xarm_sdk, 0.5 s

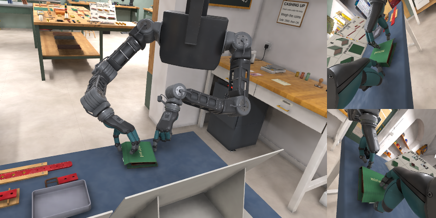R 623 -152 915, 18 22 -96, 10 97 24, 46, tips 15 17 124, 21 78 125, 4 77 125, -13 78 122. L 505 -23 892, 6 19 -98, -96 29 0, 0, tips 33 -78 94, 28 -110 122, 5 -40 64, -10 -38 59. Base. Camera 1342 63 1471, -89 -12 -45, -18 98 11
right.set_servo_cartesian([622.8, -152.5, 914.6, 166.0, 8.8, 171.8])
right.set_gripper_position(405)
right.move_thumb(14.7, 16.5, 124.4)
right.move_index(21.1, 77.7, 124.8)
right.move_middle(4.4, 76.8, 125.2)
right.move_ring(-12.6, 78.0, 121.5)
left.set_servo_cartesian([505.5, -22.7, 891.7, 179.9, 11.4, -106.9])
left.set_gripper_position(0)
left.move_thumb(32.8, -78.4, 94.5)
left.move_index(28.4, -109.6, 121.7)
left.move_middle(5.3, -40.1, 64.2)
left.move_ring(-9.7, -37.9, 59.0)
base.move(0.0, 0.0, 0.0)

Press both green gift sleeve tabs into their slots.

right.set_servo_cartesian([615.9, -139.8, 913.4, 164.5, 8.0, 172.1])
right.set_gripper_position(314)
right.move_thumb(14.5, 16.4, 124.4)
right.move_index(21.1, 78.0, 125.6)
right.move_middle(4.4, 77.0, 125.2)
right.move_ring(-12.6, 77.8, 121.5)
left.set_servo_cartesian([510.1, -32.5, 890.8, 179.9, 11.4, -107.0])
left.move_thumb(32.7, -78.5, 94.5)
left.move_index(29.8, -111.1, 120.8)
left.move_middle(5.4, -40.3, 64.9)
left.move_ring(-9.6, -38.0, 58.9)
base.move(-0.1, 0.0, 0.0)
